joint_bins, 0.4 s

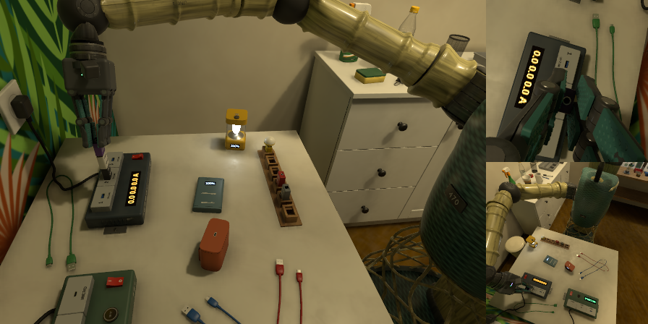R joints 110 27 71 64 134 76 114, 930 -79 152, -4 46 -89, 99 12 1, 13. Torso joints 403. Base. Camera 673 436 517, -6 -78 -63, -100 2 6

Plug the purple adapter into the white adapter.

129 128 128 128 128 128 128 0 128 128 128 128
